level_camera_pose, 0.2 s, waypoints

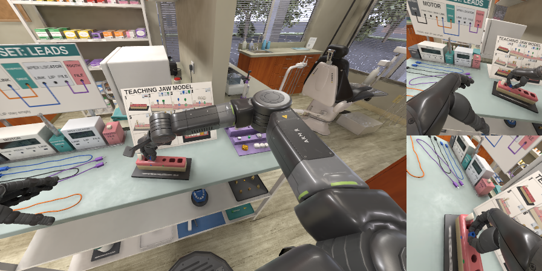R -205 438 357, 0 100 0, -79 0 61, 7, tips 15 37 124, 23 58 125, 6 59 125, -10 40 63, -21 39 57. L -370 340 145, 58 71 41, 58 0 -81, 96, tips 15 12 123, 21 -106 124, 4 -106 125, -13 -107 122, -28 -104 102. Base. Head -21 39. Camera 513, 1 66 75, 100 -1 0
R449610339500600500421500561007t500500500i500500500m500500500r500500500l500500500 L408585286558571541558500419096t500500500i500500500m500500500r500500500l500500500 B500500500 E500500

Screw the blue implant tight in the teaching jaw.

R448610339500600500491500600000t502522491i498490496m500489495r500500495l500501497 L407585286557571541558500419096 B500501500 E501500
